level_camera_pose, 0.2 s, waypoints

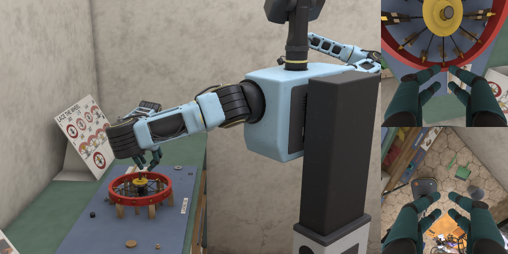R 402 351 1558, 0 100 0, 80 0 59, 13, tips 19 -14 131, 19 15 131, -19 15 131, -19 -14 131. L -170 560 1351, -12 96 25, -98 -16 13, 13, tips 18 15 131, 19 -14 131, -19 -15 131, -19 15 131. Base. Camera 683, -1 30 95, 100 2 0
R601588640500600500580500559013t500500500i500500500m500500500r500500500 L458640588488596525402484513013t500500500i500500500m500500500r500500500 B500500500

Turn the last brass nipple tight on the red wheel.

R600588640t500501500m500499500 L458644588487596525402484514013t500500501m500501500
